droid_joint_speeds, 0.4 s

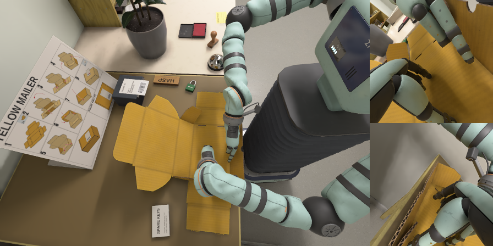R joints 77 15 -80 86 78 -49 27, 391 170 38, 1 6 -100, 22 97 6, 60, tips 12 -10 103, 13 89 104, 5 36 63. L joints 35 38 -21 84 112 -102 -31, 475 202 13, 0 -2 -100, -2 100 -2, 56, tips 13 9 103, 13 -82 105, 5 -37 62. Torso joints 316. Base. Camera 520 371 680, 5 -44 -90, -100 4 -7

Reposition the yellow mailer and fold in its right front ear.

[0.18, 0.15, 0.10, 0.14, 0.22, -0.15, 0.09, 0.28, 0.000, 0.000, 0.000, 0.000, 0.000, 0.000, 0.000, 0.000, 0.000, 0.00, 0.00, 0.00, 0.00, 0.00, 0.00, 0.00, 0.51, 0.000, 0.000, 0.000, -0.002, 0.006, 0.002, 0.000, 0.000, 0.000, 0.000, 0.000, 0.000, 0.000]
